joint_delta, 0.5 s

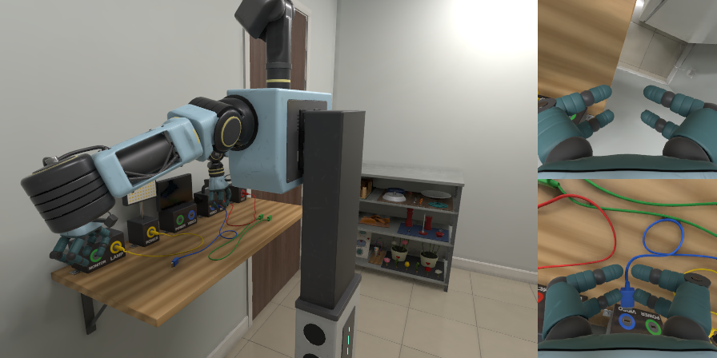R joints 69 51 -90 108 -103 84 127, 408 -201 78, -11 -4 -99, -35 94 0, 8, tips 19 -12 109, 19 12 109, -19 14 110, -19 -14 110. L joints 13 73 -27 118 -111 87 145, 383 347 101, -1 0 -100, -36 93 0, 34, tips 19 25 109, 19 -25 110, -19 -25 110, -19 25 110. Torso joints 846. Base. Camera -348 733 472, 49 -84 -22, -86 -51 0

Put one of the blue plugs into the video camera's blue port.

R458579517389518435498499t500499500i500500500m500483486r500517486 L501498499498499502499501t500501500i500500500m500500500r500500500 B500500500
